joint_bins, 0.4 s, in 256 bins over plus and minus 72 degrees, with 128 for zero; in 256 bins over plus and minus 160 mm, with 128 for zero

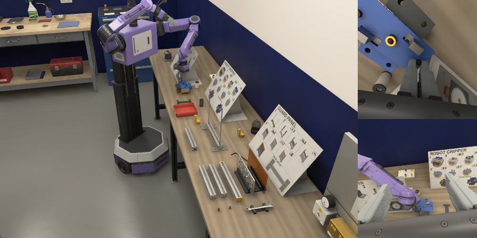R joints 130 39 101 116 86 69 18, 389 49 560, 47 67 -57, 82 -57 0, 94. L joints 103 51 54 127 59 77 -44, 372 171 85, 0 0 -100, -99 15 0, 9. Torso joints 815. Base. Camera 1741 -1558 1138, -53 65 -54, 78 63 -2

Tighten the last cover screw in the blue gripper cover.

128 128 128 128 128 128 128 255 134 122 122 126 135 121 61 0 128 128 128 128
